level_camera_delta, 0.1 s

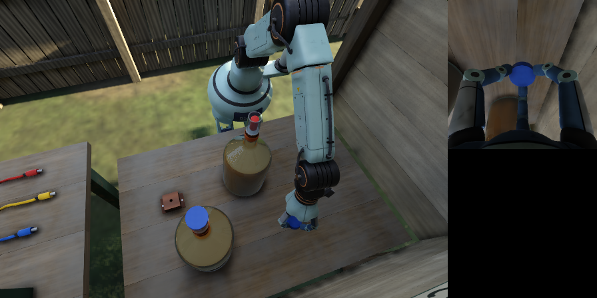R 227 692 156, 5 98 -20, -15 -19 -97, 37, tips 0 -27 145, 22 14 145, -23 14 145. Base. Camera 1497, 0 85 52, 100 0 0

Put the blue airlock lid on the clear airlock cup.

R500457516485503497485t500535478i458475464m542474463 B500500500
